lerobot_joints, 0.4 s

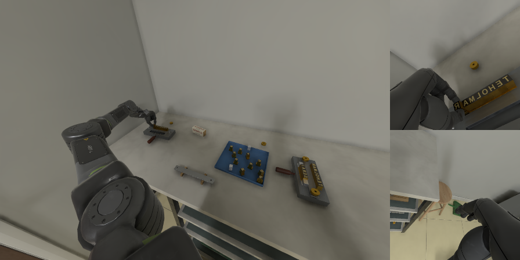R joints 5 80 46 130 -91 102 -147, 319 -387 242, 0 0 -100, 100 0 0, 96, tips 15 -12 123, 21 106 124, 4 106 125, -13 107 122, -28 104 102. L joints 100 105 -102 51 114 -42 -29, 247 860 54, 12 7 -99, -81 -56 -14, 2, tips 15 -34 124, 16 -58 125, 7 -45 63, -10 -43 56, -22 -41 51. Torso joints 247. Base. Head 56 32. Camera 81 75 504, 44 70 -57, 82 -57 -6
{"right_j1.pos": 5.1, "right_j2.pos": 79.7, "right_j3.pos": 46.0, "right_j4.pos": 129.9, "right_j5.pos": -90.6, "right_j6.pos": 102.2, "right_j7.pos": -147.1, "right_grip.pos": 100, "right_thumb_x.pos": 15.0, "right_thumb_y.pos": -12.0, "right_thumb_z.pos": 123.1, "right_index_x.pos": 21.1, "right_index_y.pos": 105.6, "right_index_z.pos": 124.2, "right_middle_x.pos": 4.0, "right_middle_y.pos": 106.3, "right_middle_z.pos": 125.3, "right_ring_x.pos": -12.5, "right_ring_y.pos": 106.7, "right_ring_z.pos": 121.6, "right_little_x.pos": -28.1, "right_little_y.pos": 104.4, "right_little_z.pos": 102.2, "left_j1.pos": 99.9, "left_j2.pos": 104.9, "left_j3.pos": -101.9, "left_j4.pos": 51.4, "left_j5.pos": 113.9, "left_j6.pos": -42.3, "left_j7.pos": -28.8, "left_grip.pos": 2, "left_thumb_x.pos": 15.0, "left_thumb_y.pos": -34.3, "left_thumb_z.pos": 123.9, "left_index_x.pos": 15.9, "left_index_y.pos": -58.1, "left_index_z.pos": 125.0, "left_middle_x.pos": 6.7, "left_middle_y.pos": -45.2, "left_middle_z.pos": 62.5, "left_ring_x.pos": -10.0, "left_ring_y.pos": -43.2, "left_ring_z.pos": 55.6, "left_little_x.pos": -21.7, "left_little_y.pos": -41.4, "left_little_z.pos": 50.9, "t1.pos": 247.4, "forward.pos": 0.0, "left.pos": 0.0, "turn_left.pos": 0.0, "pan.pos": 55.5, "tilt.pos": 32.2}

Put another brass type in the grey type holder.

{"right_j1.pos": 5.0, "right_j2.pos": 79.7, "right_j3.pos": 46.0, "right_j4.pos": 129.9, "right_j5.pos": -90.6, "right_j6.pos": 102.1, "right_j7.pos": -147.1, "right_grip.pos": 100, "right_thumb_x.pos": 14.9, "right_thumb_y.pos": -12.0, "right_thumb_z.pos": 123.1, "right_index_x.pos": 21.1, "right_index_y.pos": 105.6, "right_index_z.pos": 124.2, "right_middle_x.pos": 3.9, "right_middle_y.pos": 106.3, "right_middle_z.pos": 125.3, "right_ring_x.pos": -12.6, "right_ring_y.pos": 106.7, "right_ring_z.pos": 121.6, "right_little_x.pos": -28.2, "right_little_y.pos": 104.3, "right_little_z.pos": 102.2, "left_j1.pos": 99.2, "left_j2.pos": 103.5, "left_j3.pos": -101.6, "left_j4.pos": 49.3, "left_j5.pos": 113.7, "left_j6.pos": -44.8, "left_j7.pos": -28.5, "left_grip.pos": 0, "left_thumb_x.pos": 17.3, "left_thumb_y.pos": -47.8, "left_thumb_z.pos": 119.4, "left_index_x.pos": 17.7, "left_index_y.pos": -46.2, "left_index_z.pos": 120.6, "left_middle_x.pos": 6.6, "left_middle_y.pos": -44.6, "left_middle_z.pos": 62.7, "left_ring_x.pos": -10.3, "left_ring_y.pos": -42.6, "left_ring_z.pos": 55.7, "left_little_x.pos": -21.2, "left_little_y.pos": -41.0, "left_little_z.pos": 51.4, "t1.pos": 247.4, "forward.pos": 0.0, "left.pos": 0.0, "turn_left.pos": 0.0, "pan.pos": 55.5, "tilt.pos": 32.2}
